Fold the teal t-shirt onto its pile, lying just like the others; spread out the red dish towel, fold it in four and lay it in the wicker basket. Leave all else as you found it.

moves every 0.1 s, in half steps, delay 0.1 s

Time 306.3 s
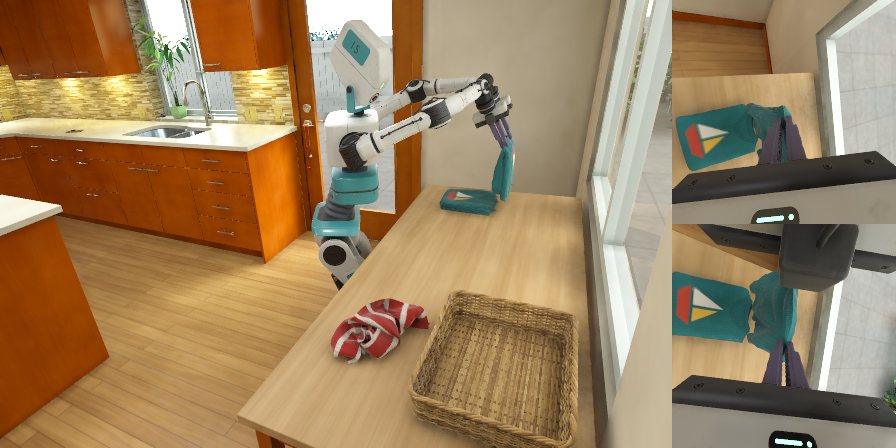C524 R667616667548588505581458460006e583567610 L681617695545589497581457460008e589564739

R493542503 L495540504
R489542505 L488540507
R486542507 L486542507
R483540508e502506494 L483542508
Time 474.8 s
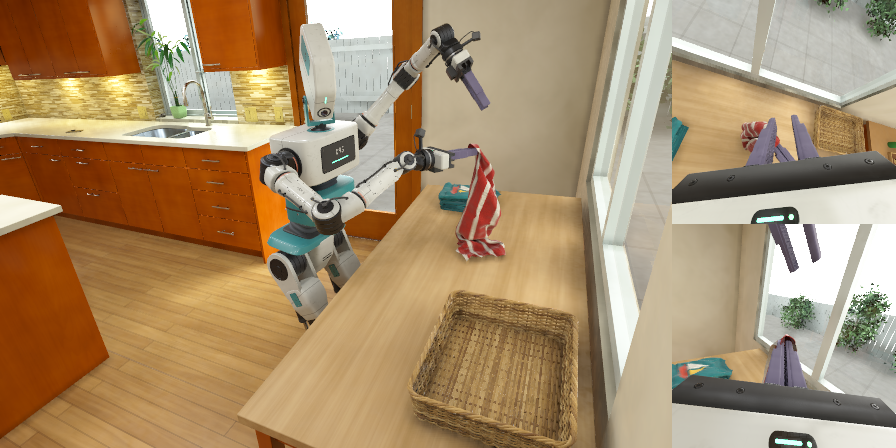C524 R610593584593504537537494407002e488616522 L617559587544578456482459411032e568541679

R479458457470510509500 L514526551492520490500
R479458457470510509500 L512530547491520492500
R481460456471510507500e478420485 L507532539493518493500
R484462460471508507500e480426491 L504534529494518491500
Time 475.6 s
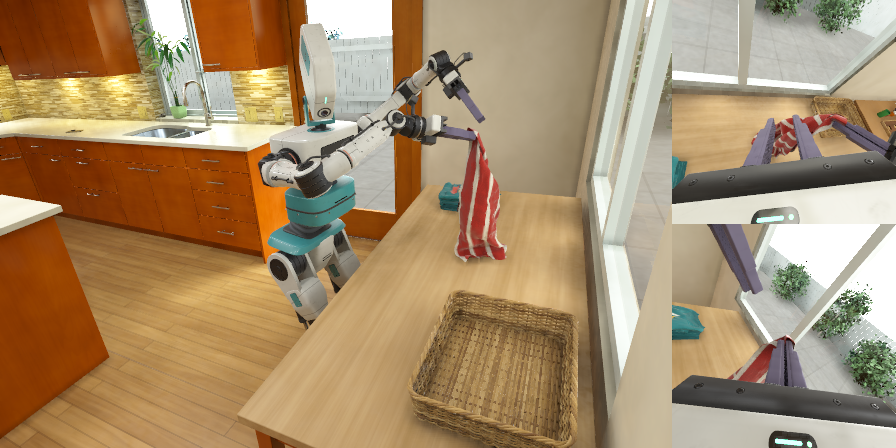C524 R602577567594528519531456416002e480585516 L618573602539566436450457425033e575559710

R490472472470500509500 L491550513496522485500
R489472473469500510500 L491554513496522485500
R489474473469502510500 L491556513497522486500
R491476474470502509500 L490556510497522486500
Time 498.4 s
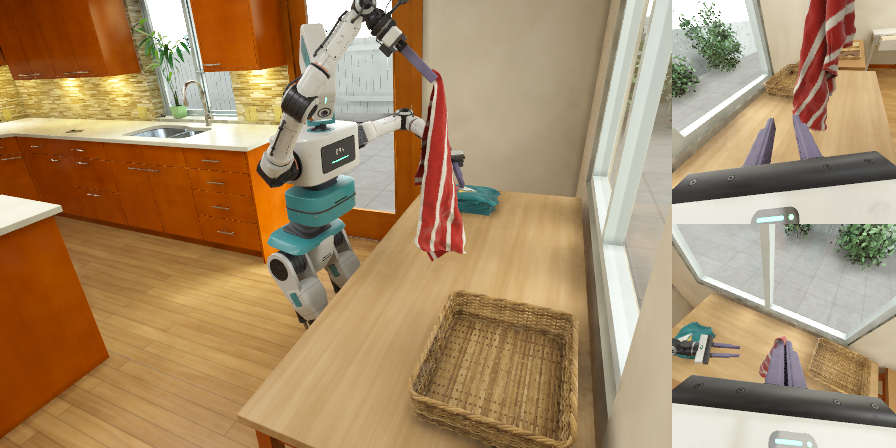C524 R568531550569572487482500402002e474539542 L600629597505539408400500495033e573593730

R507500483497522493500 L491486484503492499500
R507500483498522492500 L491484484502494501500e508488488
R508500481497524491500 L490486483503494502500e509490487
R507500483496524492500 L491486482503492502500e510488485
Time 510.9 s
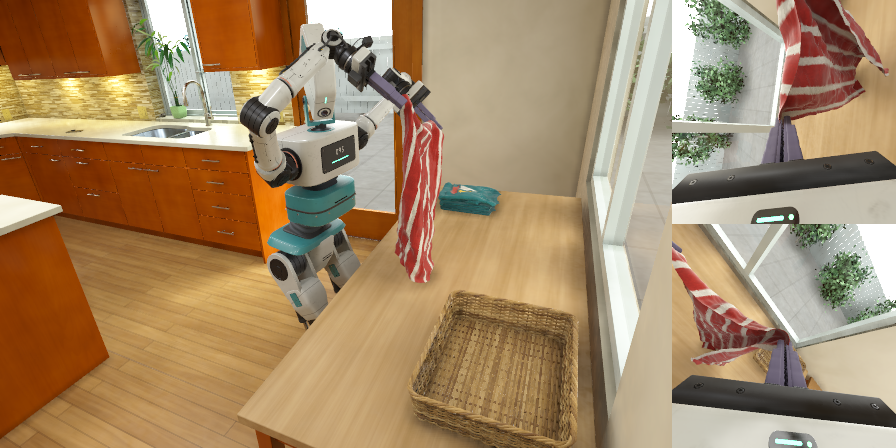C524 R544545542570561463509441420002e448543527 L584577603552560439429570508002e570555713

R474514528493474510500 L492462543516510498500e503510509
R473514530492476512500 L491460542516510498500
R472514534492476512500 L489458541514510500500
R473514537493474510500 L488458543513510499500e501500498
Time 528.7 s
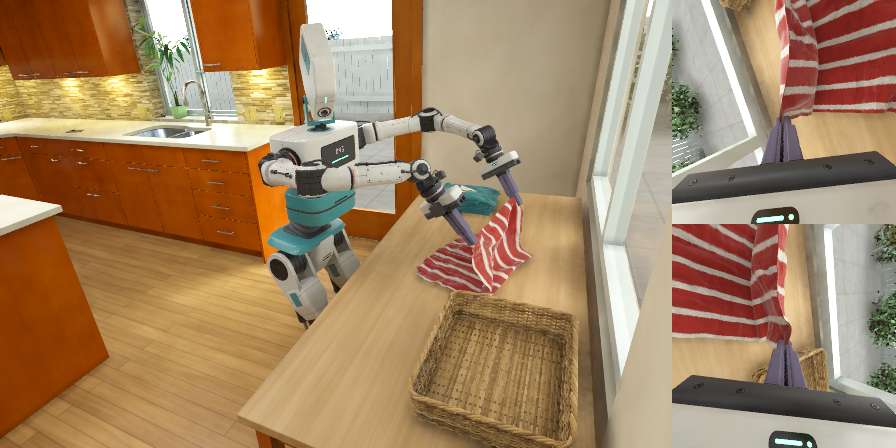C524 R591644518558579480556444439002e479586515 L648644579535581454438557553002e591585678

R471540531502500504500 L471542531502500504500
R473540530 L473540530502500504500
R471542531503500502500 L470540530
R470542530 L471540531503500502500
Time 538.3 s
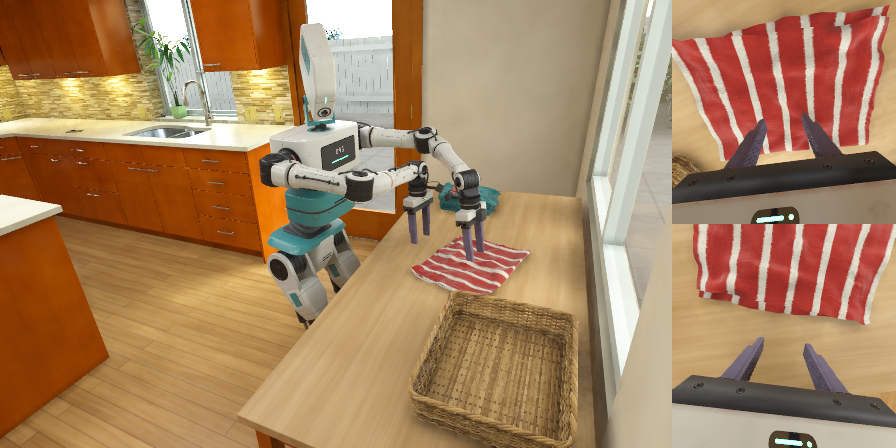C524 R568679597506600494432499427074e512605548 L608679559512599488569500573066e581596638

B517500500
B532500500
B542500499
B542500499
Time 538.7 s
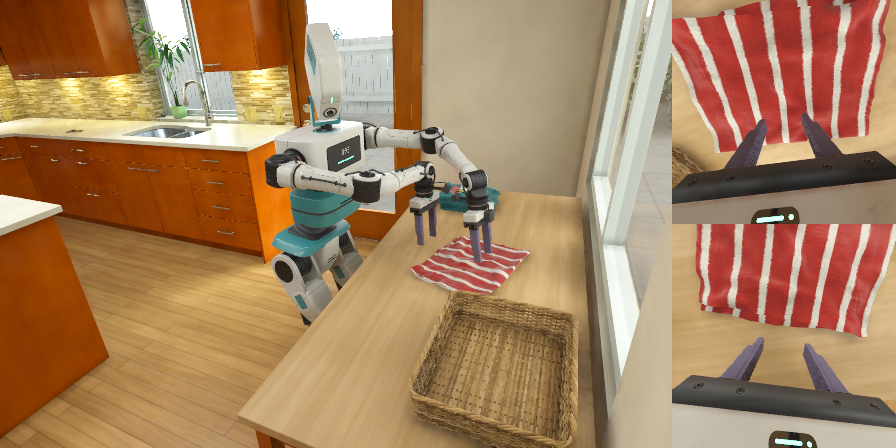C524 R576678591506600494432500427074e517605544 L616678554513598488568500573066e586595634

B532500500
B515500500
hold
hold
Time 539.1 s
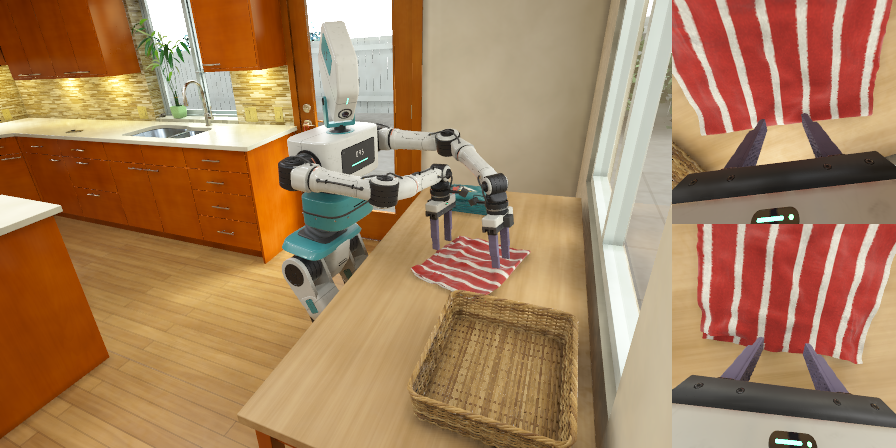C524 R585679584505600494432499427074e528605535 L625679547512599488569500573066e597596626

hold
hold
hold
hold
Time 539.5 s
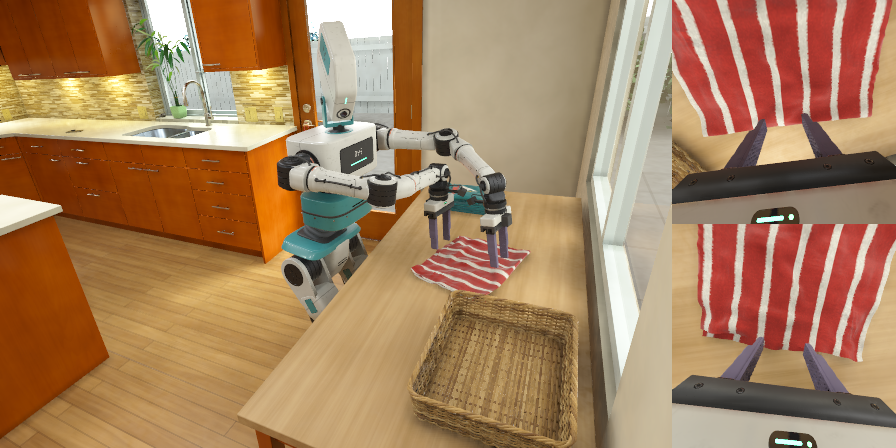C524 R584679585506600494432499427074e528605536 L624679547512599488569500573066e597596626

R500504500 L500504500
R500510500 L500510500
R500516500 L500516500
R500520500 L500520500
R500524500 L500524500
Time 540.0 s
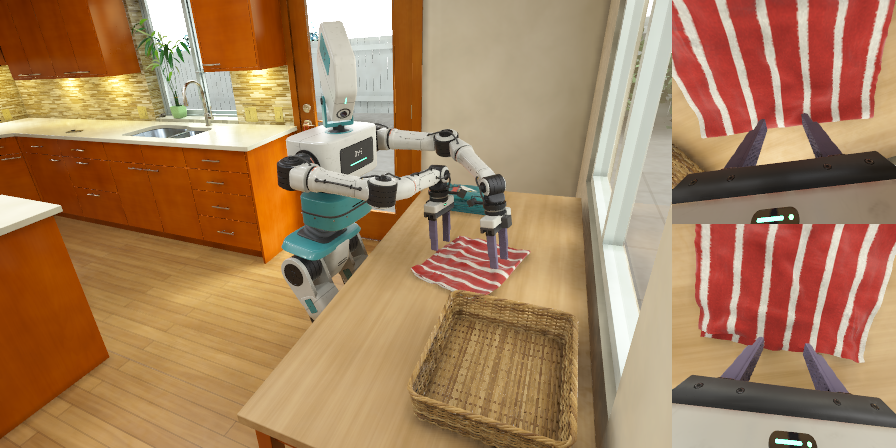C524 R584680585506600494432499427074e528606536 L624681547512599488569500573066e597597626

R500528500 L500526500
R500528500 L500524500
R500522500 L500522500
R499516502501500498500 L500516500
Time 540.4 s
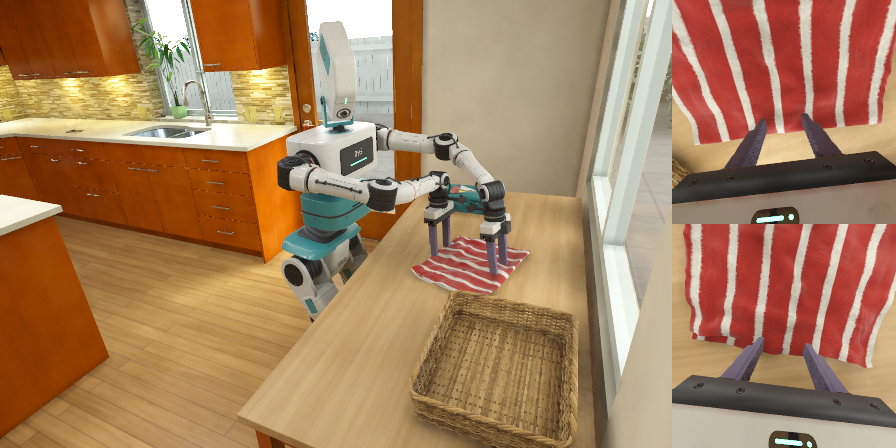C524 R584686584505600494432499427074e527609536 L624686547512599488569500573066e596600625

R499512502 L500510500
R500506500 L500504500
L500502500
hold
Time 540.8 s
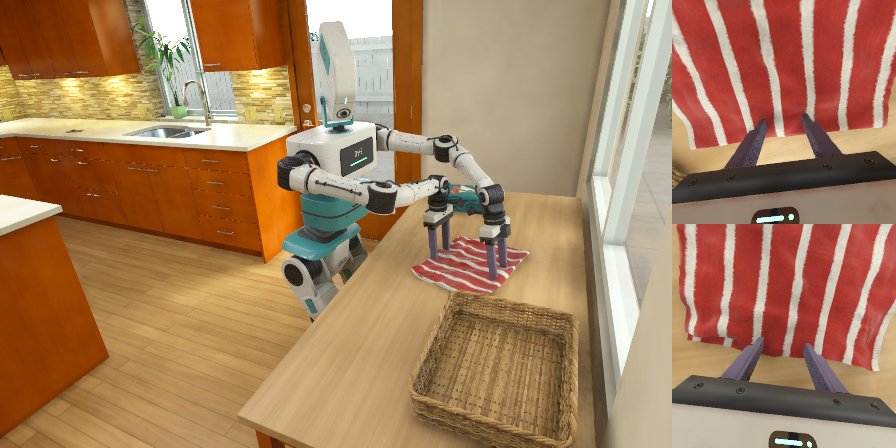C524 R584689585506600494432500427074e527611536 L624688547512599488569500573066e596601625

hold
L500500500
R500504500 L500504500
R501506498 L500506500
R501508498 L501508498
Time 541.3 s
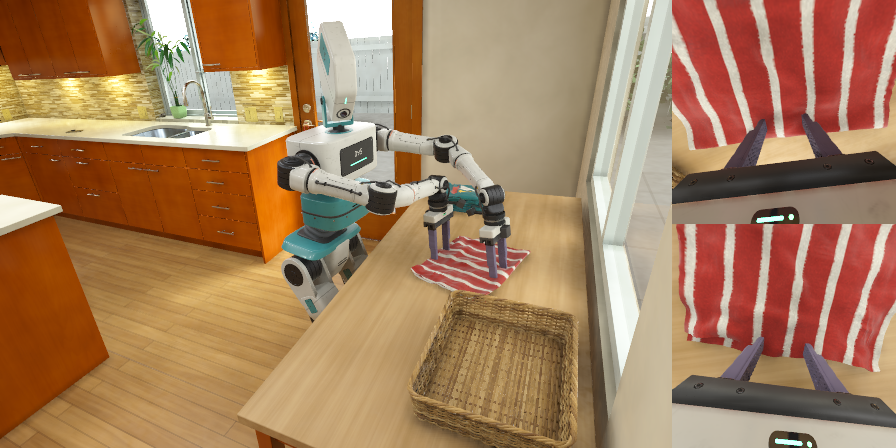C524 R584689585506600494432500427074e527611536 L624689547512599488569500573066e596601625

R500510500 L503508499
R500510500 L501510498
hold
hold
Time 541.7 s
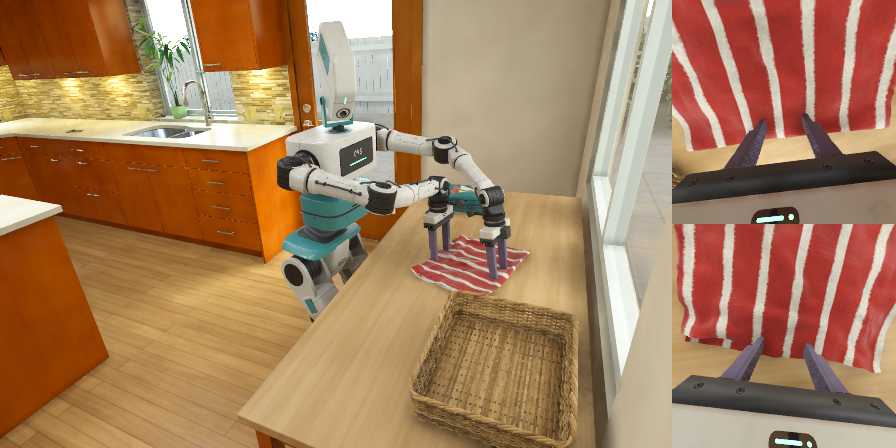C524 R584690585506600494432500427074e527611537 L624690547513598488569500573066e595602624

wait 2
R500510500500502500493 L502510501500498500494
hold
R500510500500500500493
R500508500
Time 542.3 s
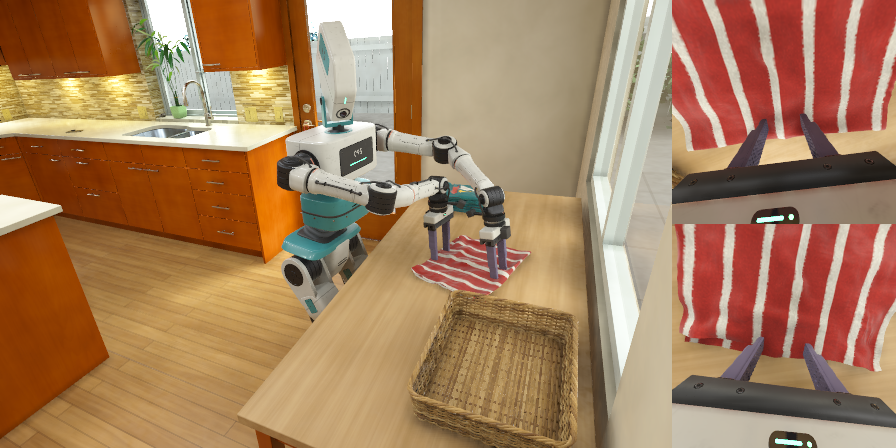C524 R584690585506600494432500427074e527611537 L624690547513598488568500573060e595602624

hold
hold
hold
hold
hold
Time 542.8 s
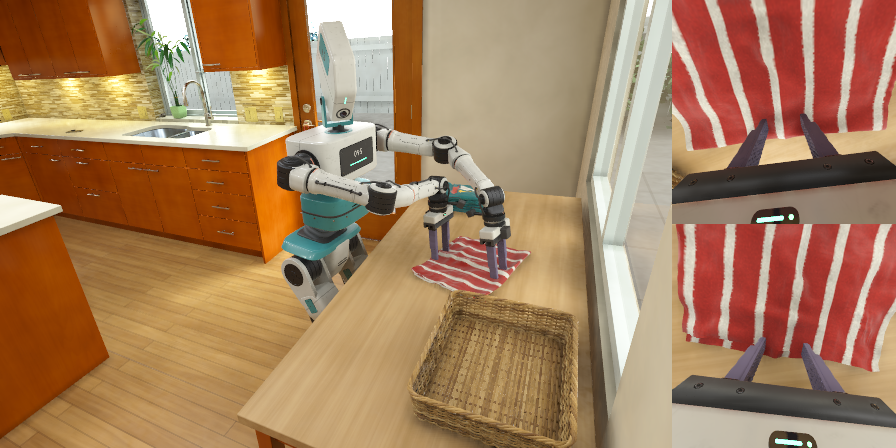C524 R584690585506600494432500427067e527611537 L624690547513598488568500573060e595602624

R500510500 L502512501
R500510500500500500492 L502512501500500500493
hold
L502510501
R500508500 L502510501500500500504
L502512501500500500506
hold
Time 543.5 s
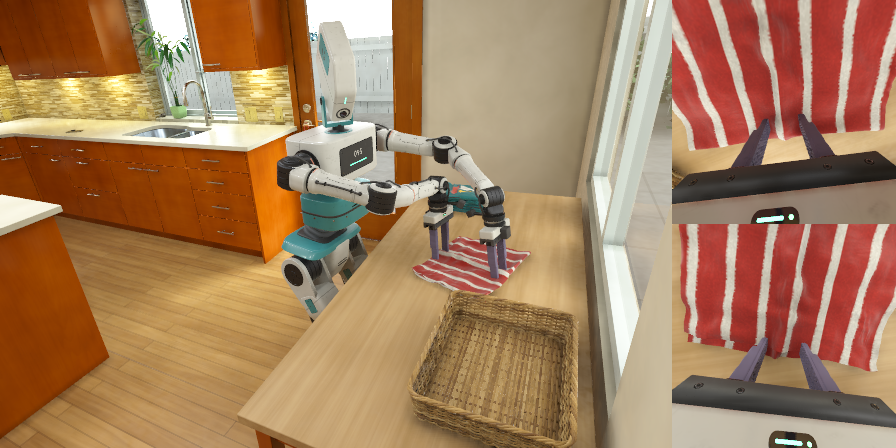C524 R584690585506600493432500427060e527611537 L625690547513598488568500573054e595602624

R500510500502500501492 L502510501502500501494
hold
L502512501
R500508500
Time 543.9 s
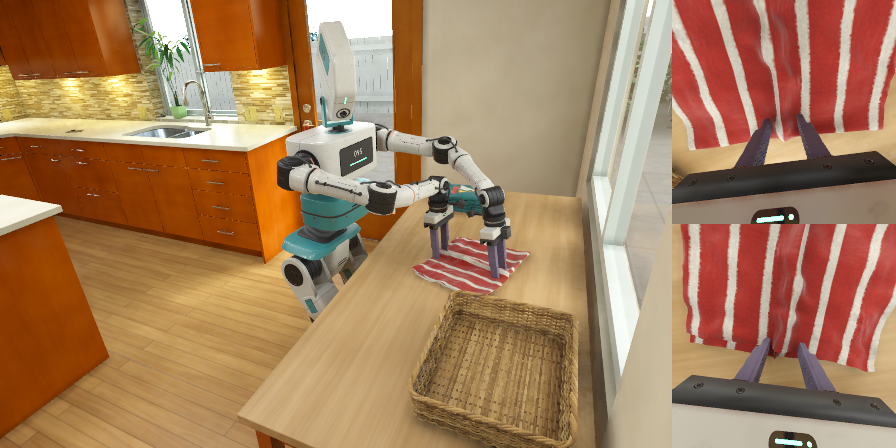C524 R584690585506600494432500427052e527611537 L625690547513598488568500573048e595602624

R500508500501500498493 L499512502500500500493
hold
R501510498500500500500 L501512503
hold
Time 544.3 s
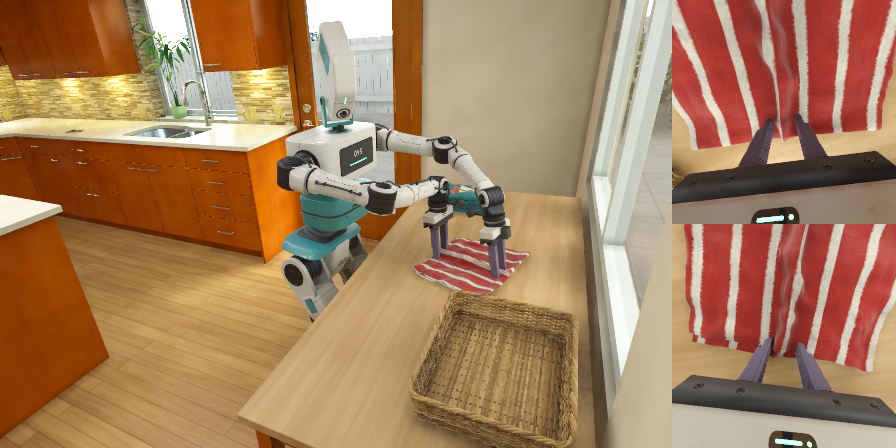C524 R584690585507600494432500427045e527611537 L625690547513598488568500573041e595602624

R500508500500500500492 L501514503500500500493
hold
hold
R500510500 L501512503
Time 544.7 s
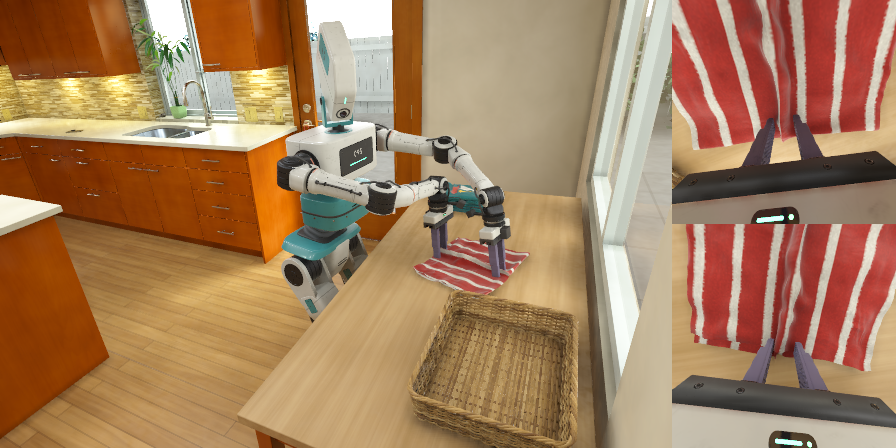C524 R584690585506600494432500427038e527611537 L625690547514598488568500573035e595602624

R500510500502500501492 L501512503502500501494
hold
R500508500 L499512502502500501497
hold
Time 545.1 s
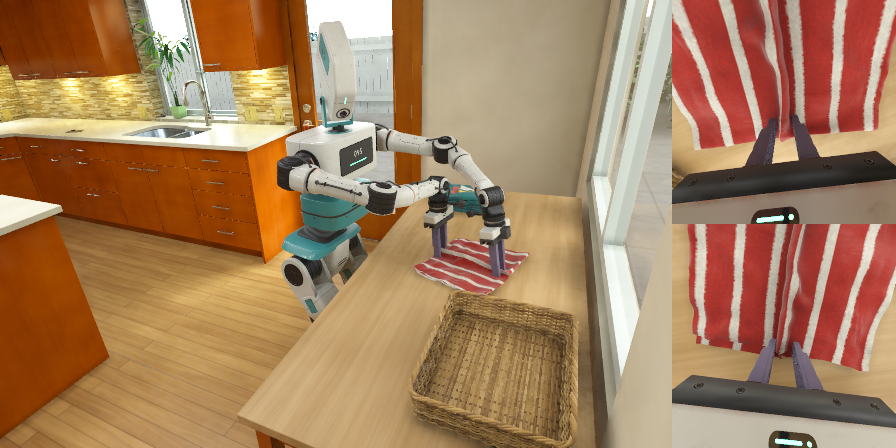C524 R584690585506600494432500427030e527611537 L625690547513598488568500573027e595602624

R500510500501500498492 L499512502500500500495
hold
R500508500500500500500
R500510500
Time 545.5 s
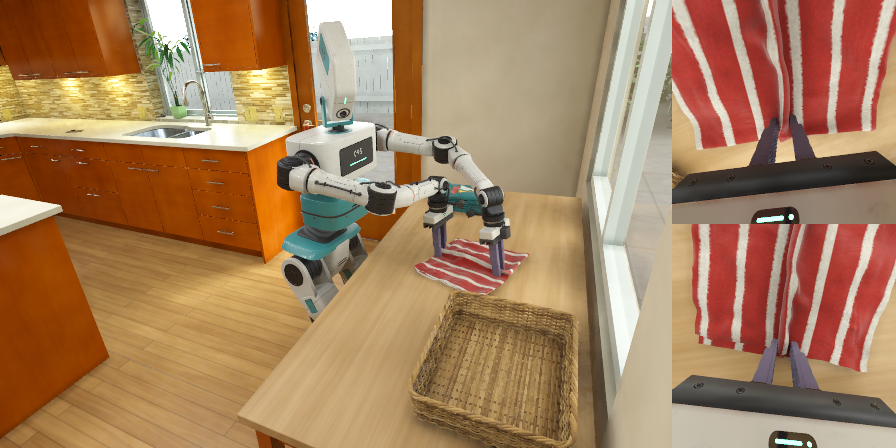C524 R584690585507600494432500427023e527611537 L624690547514598488568500573022e595602624

R500510500500500500493 L501510503501500503493
hold
hold
L502512501
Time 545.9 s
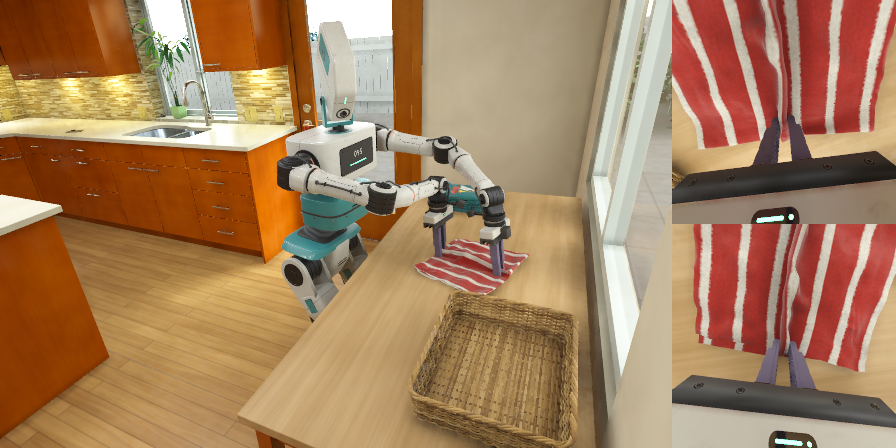C524 R584690585507600493432500427017e527611537 L624690547513598488568500573016e595602624

R500508500
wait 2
L501510503
L501508503
R500506500
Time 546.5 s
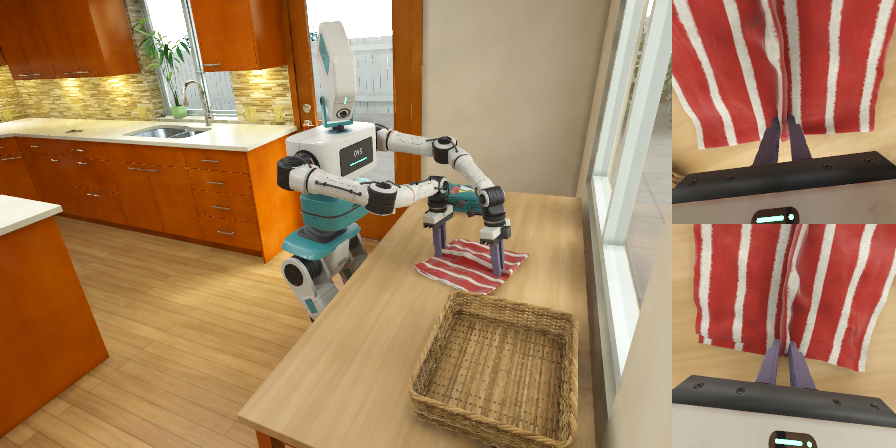C524 R584690585507600493432500427017e527611537 L624690547513598488568500573016e595602624

R500504500
R500504500502500501492 L501506503500500500492
R500504500502500501492 L501506503500500500492
R500504500500500500492 L501506503500500500492
hold
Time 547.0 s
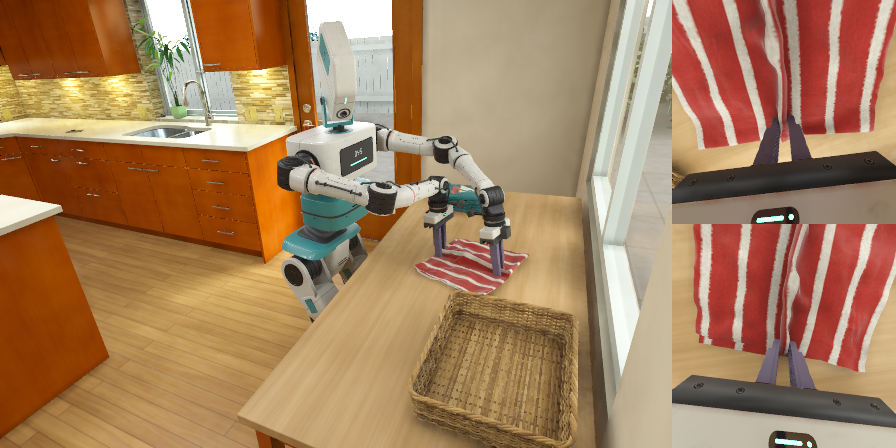C524 R584690585506600494432500427016e527611537 L624690547513598488569500573016e596602624

R500506500
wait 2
L500504500
R498504499
L500506500
R500504500500500500495
L500504500
R498506499
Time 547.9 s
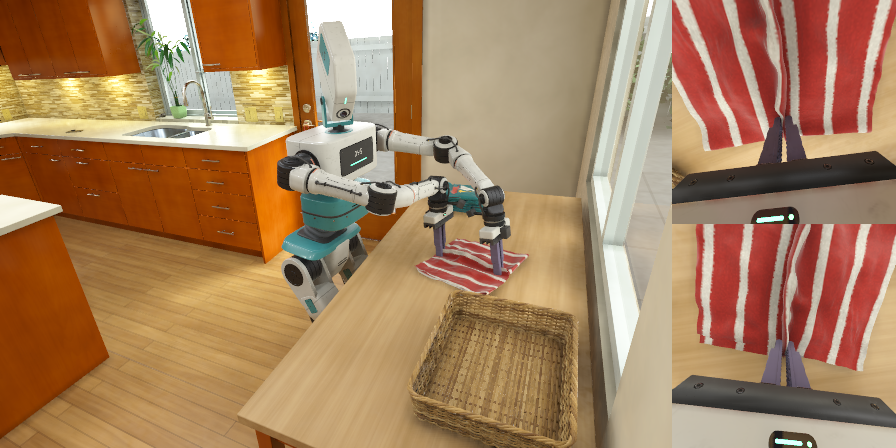C524 R585690585507600494432500427008e527611537 L624690547513598488569500573008e596602625

hold
hold
R497504501
hold
L500506500
hold
L500504500
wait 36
L500500500
R498502499
R497500501 L500498500
R499498502 L500496500
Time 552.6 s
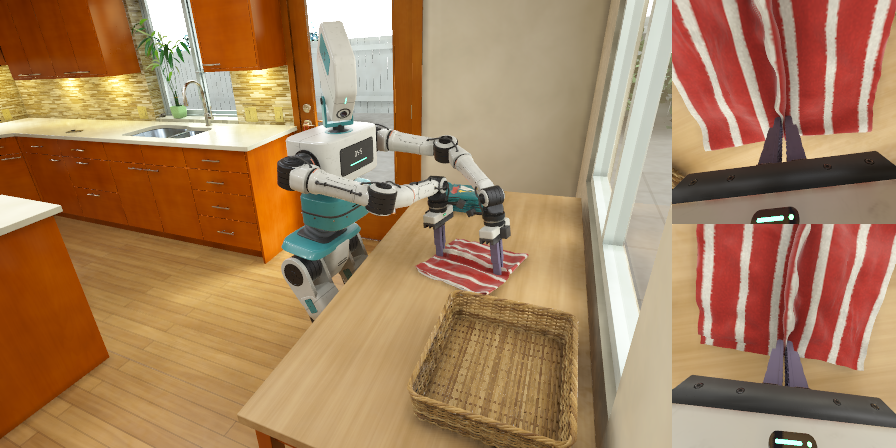C524 R585690584507600494432500427004e527611537 L624689547513598488569500573007e596602625

R500498500
L501498498500500500495
hold
L500500500
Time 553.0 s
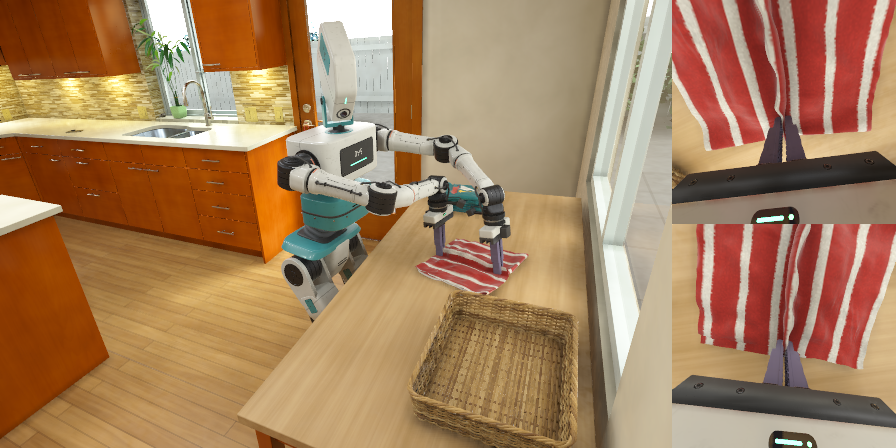C524 R584689584507600494432500427004e527611537 L624689547513598488569500573007e596601625

R500492500 L500494500
R500484500 L502484501
R499476502 L500476500
R499470502 L500472500
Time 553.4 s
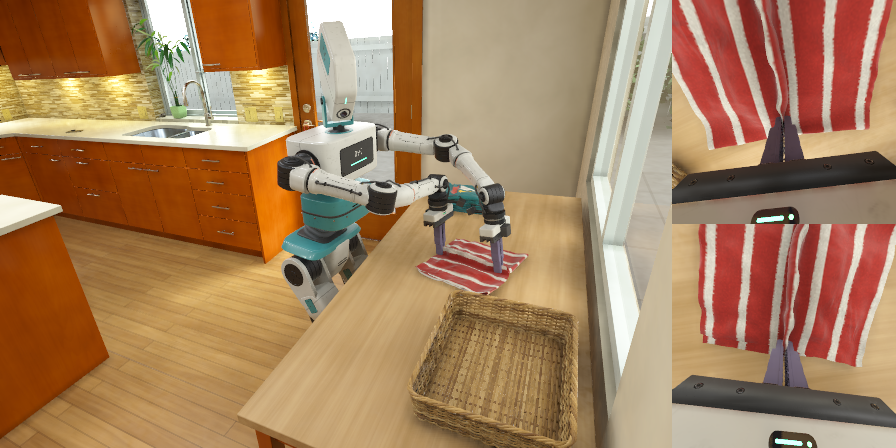C524 R584688584507600494432500427004e527610536 L624687547513598488569500573004e596600625

R500468500 L500468500
R500470500 L502468501
R500476500 L500476500
R500484500 L499484497
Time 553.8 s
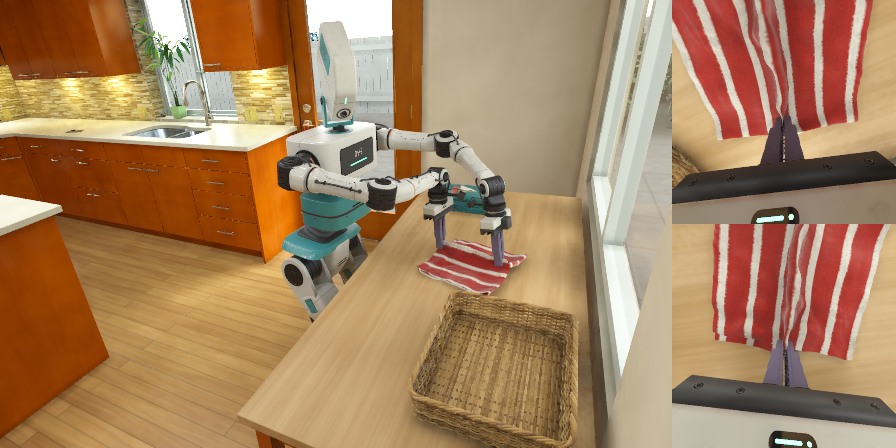C524 R584681585507600494432500427004e527607536 L624681547513598488569500573004e597597626

hold
L500498500
R500500500
hold
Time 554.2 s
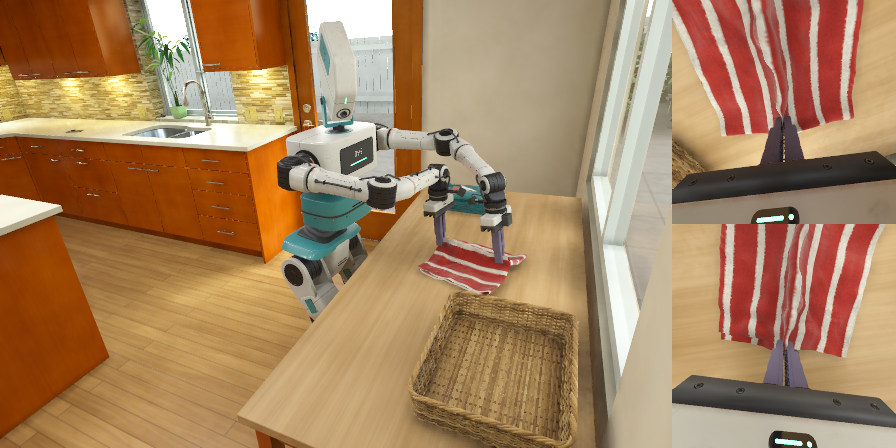C524 R584679584507600494432500427004e527606535 L624678547513598488569500573004e597596626

hold
R500492500 L500494500
R500480500 L500482500
R499464502 L500464500
R499450502502502501500 L500450500
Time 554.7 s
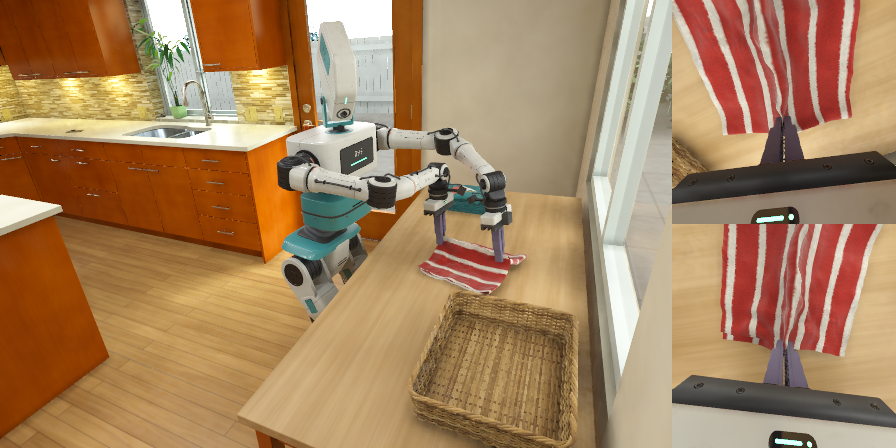C524 R584677584507600494432500427004e527605535 L624677547513598488569500573004e597595627

R500438500e503464499 L500440500
R500432500e501460498 L500436500503498499500
R500434500500498500500e502464501 L500436500503496499500e496482492
R498440499499494502500e500468500 L500440500500494500500e496470499
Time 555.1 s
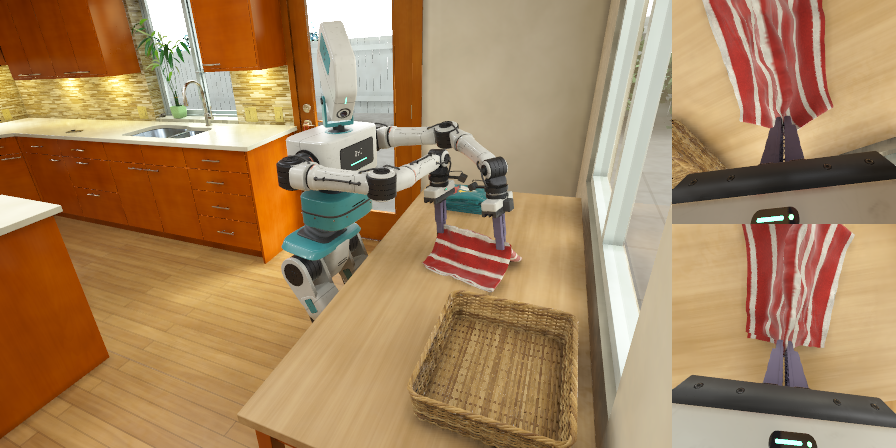C524 R584664585506600495431500427004e527598535 L624664547513598488568500573004e597588627

R495444497499488502500 L504446505500488500500e495464504
R490448490500480500500 L505448511500480500500e495466504
R482452483500476500500 L505452513500476500500
R476456474502474501500 L507456519500474500500
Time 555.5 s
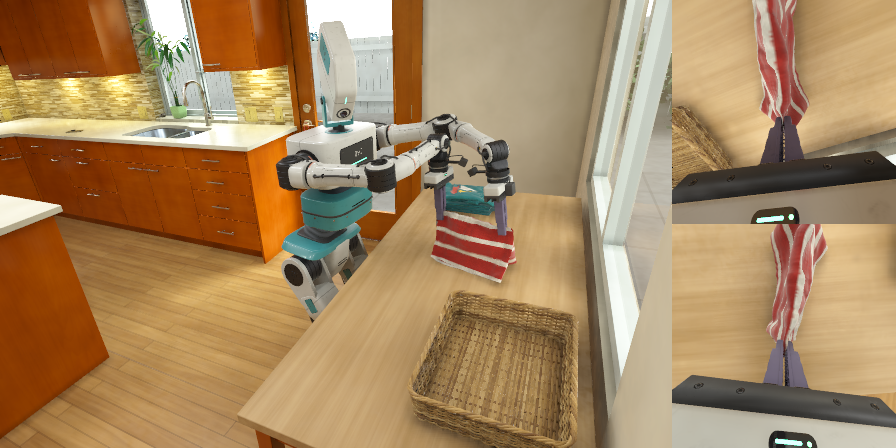C524 R583652584507600495438500421004e527592533 L625652548514599490561500579004e596582628

R473460472502474501500 L507460522500474500500
R474464470500474500500 L507462522500474500500
R477468470499474502500 L505466521500474500500
R480470469497474501500 L504472519500474500500
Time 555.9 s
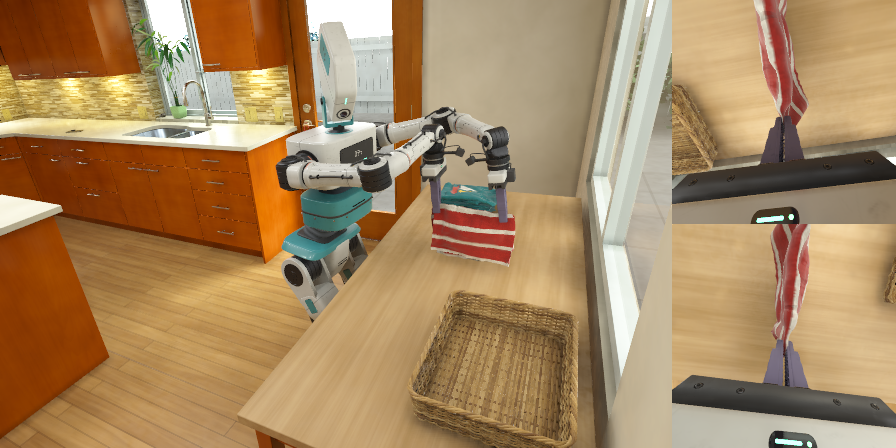C524 R578643578508600497455501411004e522589526 L626643552516598492544500590004e596577630

R484474470497474501500 L502476518499474502500
R486476471497474501500 L502476518498474503500
R486478471494476501500 L499476519496476502500
R487478469494476501500e477478480 L497478519496476502500
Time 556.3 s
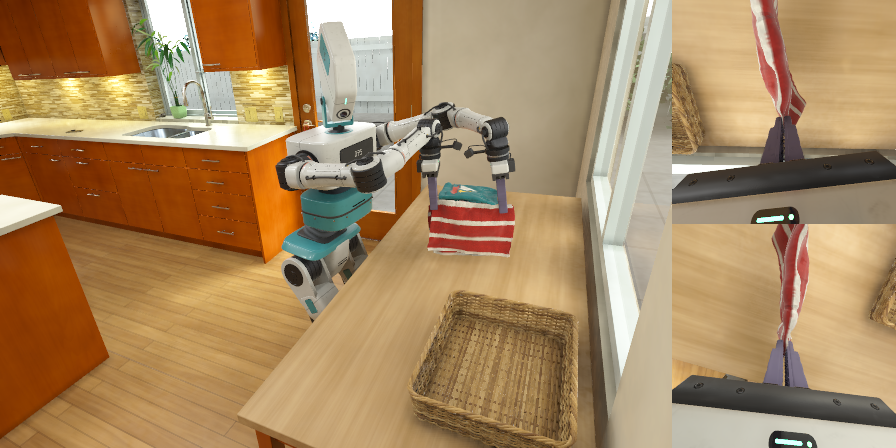C524 R574637571508600497474499404004e517586521 L627637557516599494526501597004e597573633

R487480469496474499500e473466479 L494480520496474502500
R488480468496474499500e471472478 L492482519496474502500
R488482468496474499500e476484482 L492482519496474502500
R488484468494474501500 L491484520496474502500
